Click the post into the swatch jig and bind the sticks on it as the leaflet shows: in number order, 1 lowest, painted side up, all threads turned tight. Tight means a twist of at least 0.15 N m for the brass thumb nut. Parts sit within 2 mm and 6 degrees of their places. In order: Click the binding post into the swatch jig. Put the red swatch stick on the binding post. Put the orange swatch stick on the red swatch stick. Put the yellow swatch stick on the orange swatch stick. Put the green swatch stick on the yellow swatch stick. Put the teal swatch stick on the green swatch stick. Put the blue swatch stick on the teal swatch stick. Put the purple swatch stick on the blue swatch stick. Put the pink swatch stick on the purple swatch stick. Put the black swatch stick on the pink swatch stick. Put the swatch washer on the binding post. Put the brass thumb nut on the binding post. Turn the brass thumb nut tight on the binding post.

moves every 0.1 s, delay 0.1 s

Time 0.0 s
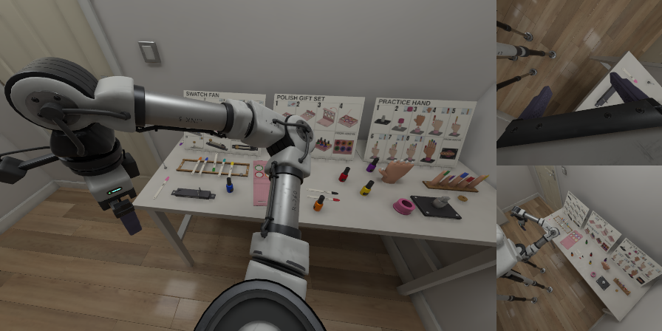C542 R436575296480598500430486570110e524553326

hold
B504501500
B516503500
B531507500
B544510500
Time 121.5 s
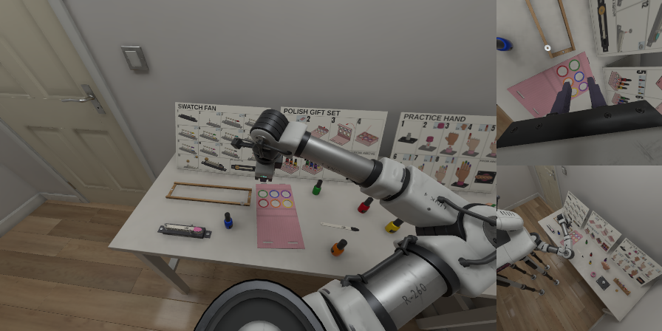C542 R518599344505593536516463592031e587564273

R553501486498502495500
R551501480497502495500
R548500475495502496500
R543501469492502498500e502493455
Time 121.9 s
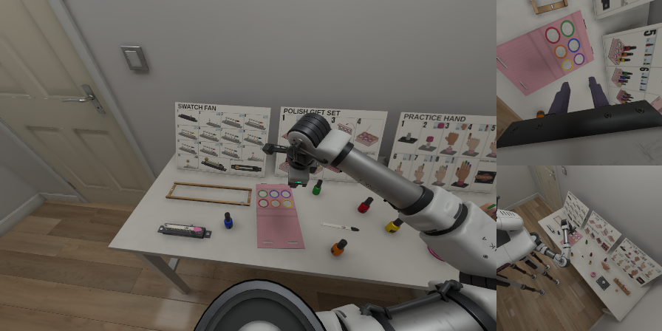C542 R541599337512594533516465592036e592569254

R539504465490502501500e499488452
R538510468487502504500e498493461
R537517476485501506500e497491473
R535527486486501507500e498497487
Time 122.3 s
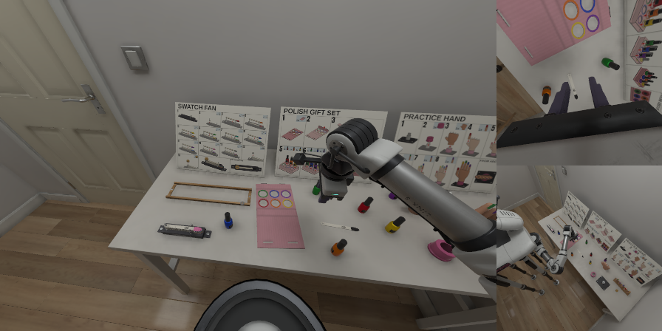C542 R559601323512598519519479596036e592567235

R531534494489501507500e501510497
R521540498492501506500
R512540500495500504500
R505532500498500501500
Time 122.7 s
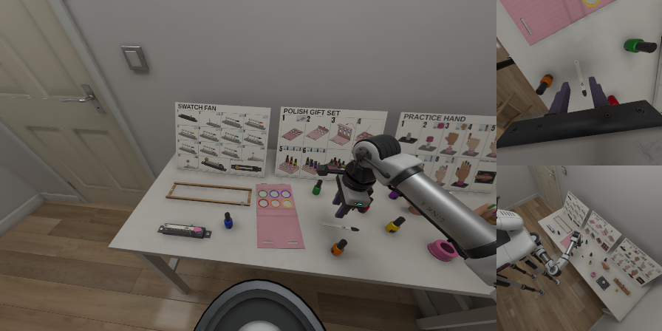C542 R572616319501600502521498598036e592570231

R501521500
R500511500
R500504500
hold
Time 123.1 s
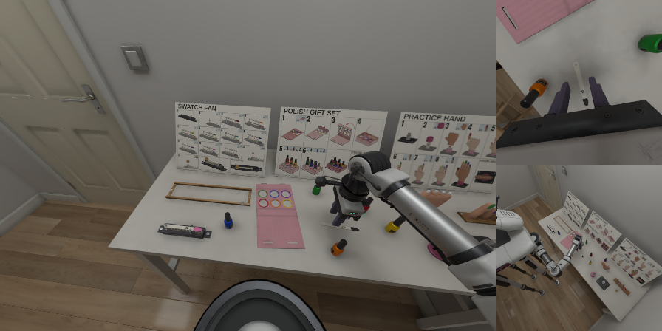C542 R573626319500600500521500598036e592575231

hold
R500509500500500500486
R500518499500500500483
R500522499
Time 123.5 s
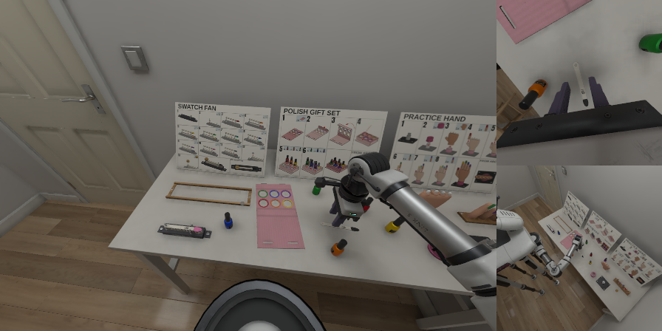C542 R573628319500600500521500598036e592576231

R500521499
R500515500
R500508500
R500503500
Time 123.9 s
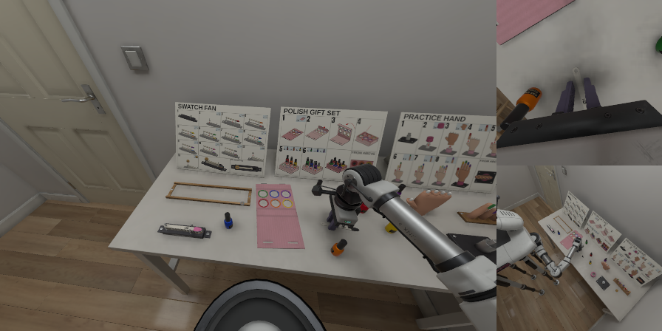C542 R573636318500600500521500598019e592580231

hold
R500503500500499500481
hold
hold
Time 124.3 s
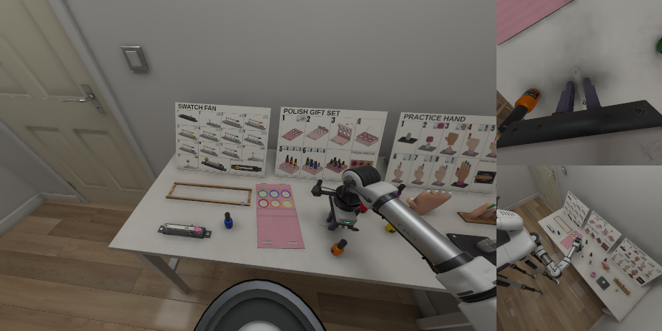C542 R573636319500600500521500598019e592580231

hold
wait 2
R500502500
R500499500
R500494500
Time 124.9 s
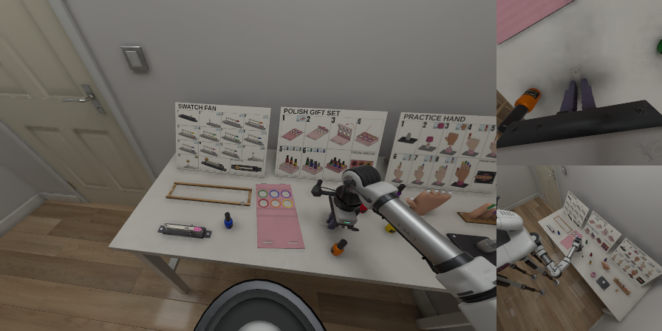C542 R573636318500600500520500598009e592580231

R500484500
R500475500
R500472500
R500475500
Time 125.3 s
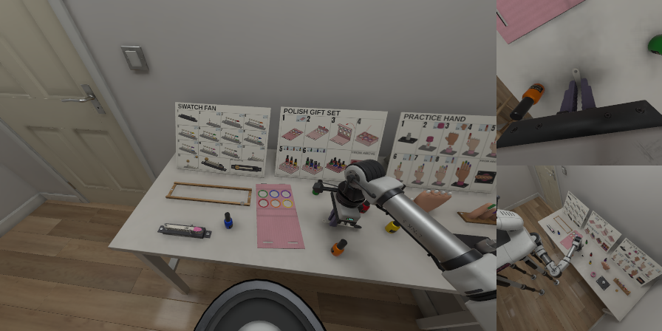C542 R573630318500600500520500598009e592577231

R500483500
R500491500
hold
hold
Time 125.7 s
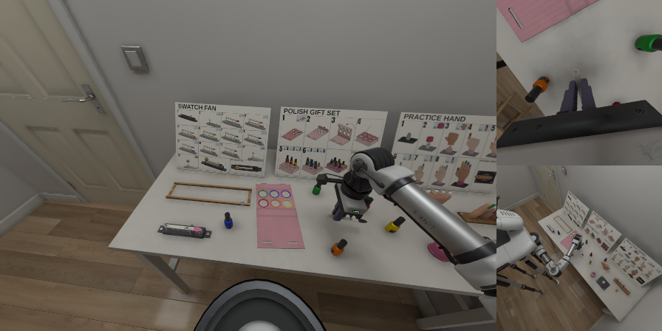C542 R573622318500600500520500598009e592572231

hold
hold
R498487500501500499500
R493473501502500498500
R485463501505500496500
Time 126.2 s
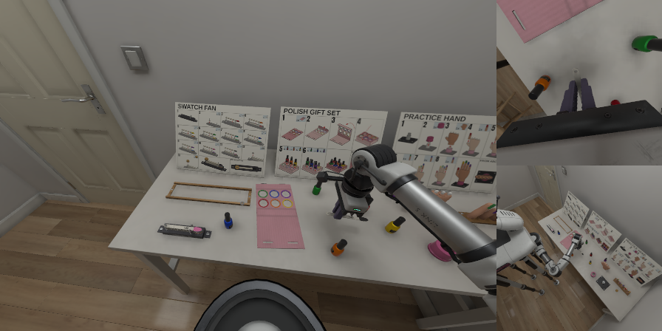C542 R572618318501600501520498598009e592571231

R477460502508500494500
R470465508511500493500
R465473516513499493500e499488512
R462483527514498495500e500492524
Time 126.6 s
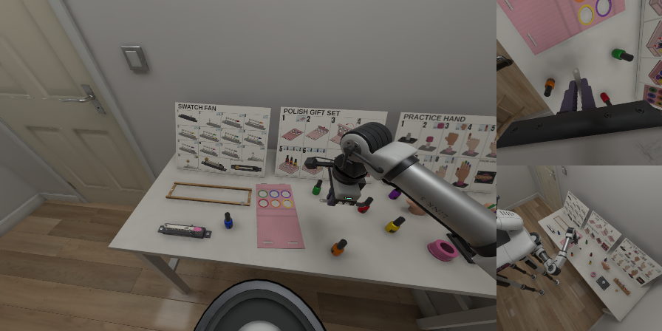C542 R562602321511598515519483597009e591562231

R461491535513498497500
R458497535510499500500
R454499531507499502500
R450500524505498504500
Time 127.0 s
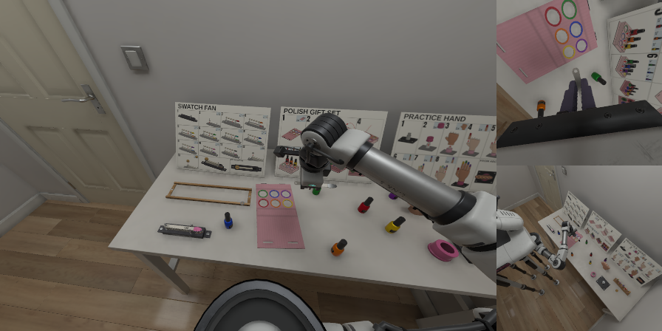C542 R544598336514594531517467593009e590558245

R447500519503498505500
R446500514502498505500
R445500510502498506500
R444500506501498506500
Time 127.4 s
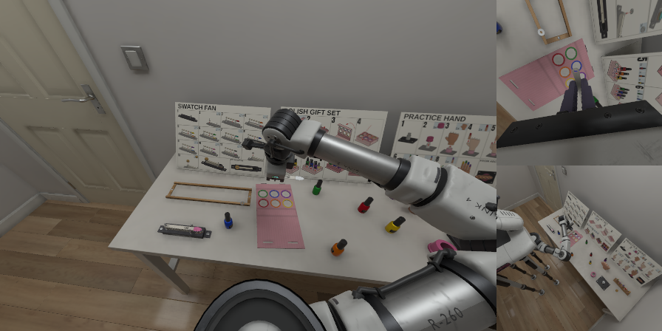C542 R520598344507593536516464592009e587554264

R443499503500498506500
R443500500500498506500
R444500497500498506500
R445500493499498506500e476496537
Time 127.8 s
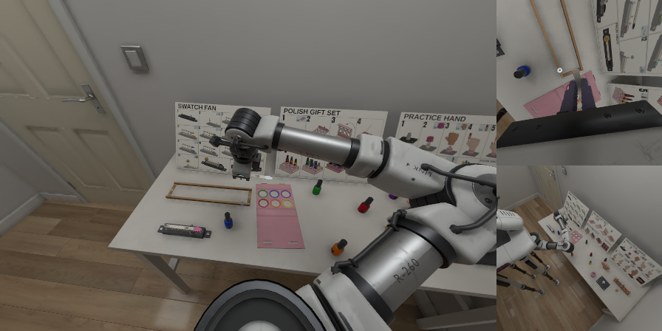C542 R495598345497593536517465592009e579550282

R445500489499498506500
R446500484498498505500
R448499479497498504500e468502536
R453500472494498503500e468511537
